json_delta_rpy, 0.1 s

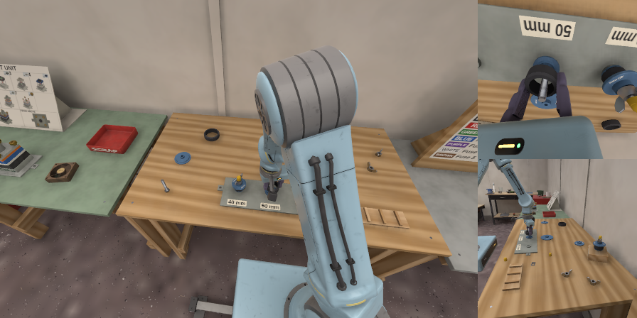R 416 142 54, -1 0 -100, -31 95 0, 42. Base. Camera 17 194 652, 65 8 -76, 12 -99 0

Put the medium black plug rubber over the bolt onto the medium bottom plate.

{"arm": {"position": {"x": 0.5, "y": 0.5, "z": -3.6}, "rotation": {"roll": 0.0, "pitch": 0.2, "yaw": 0.0}, "grip": 0.44}}
